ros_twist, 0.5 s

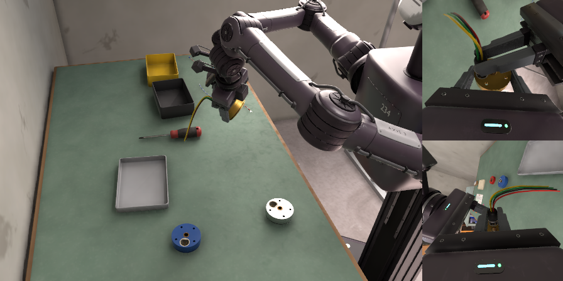R 490 -193 210, 25 88 -41, 34 -47 -81, 19. L 448 -189 190, -19 -37 -91, -62 -67 40, 72. Camera 667 704 815, -14 -76 -63, -99 16 1

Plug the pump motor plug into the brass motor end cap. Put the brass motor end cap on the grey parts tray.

right_twist: {linear: {x: -0.014, y: 0.006, z: -0.011}, angular: {x: 0.02, y: 0.00, z: 0.00}}
right_gripper: {position: 0.000}
left_twist: {linear: {x: 0.000, y: 0.000, z: 0.000}, angular: {x: 0.00, y: 0.00, z: 0.00}}
left_gripper: {position: 0.062}
